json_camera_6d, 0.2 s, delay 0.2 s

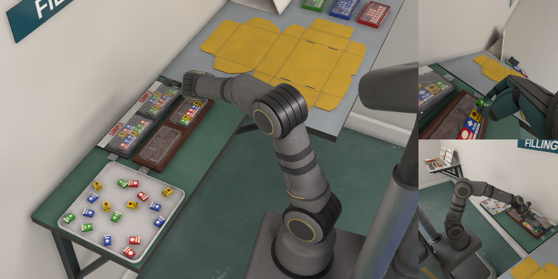R -22 -127 1490, -16 46 87, 49 -73 48, 5, tips 14 26 104, 13 50 106, 5 37 56. Base. Camera 1829, 1 -69 -72
{"arm": {"position": [-0.022, -0.127, 1.490], "rotation": [-0.855, -0.505, 0.117, 0.495, -0.727, 0.476], "gripper": 0.005, "thumb": [0.014, 0.026, 0.104], "index": [0.013, 0.050, 0.106], "middle": [0.005, 0.037, 0.056]}, "base": [0.000, 0.000, 0.000]}

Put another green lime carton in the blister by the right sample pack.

{"arm": {"position": [-0.022, -0.123, 1.494], "rotation": [-0.868, -0.484, 0.114, 0.480, -0.756, 0.445], "gripper": 0.000, "thumb": [0.014, 0.033, 0.102], "index": [0.014, 0.043, 0.104], "middle": [0.005, 0.037, 0.057]}, "base": [0.000, 0.000, 0.000]}
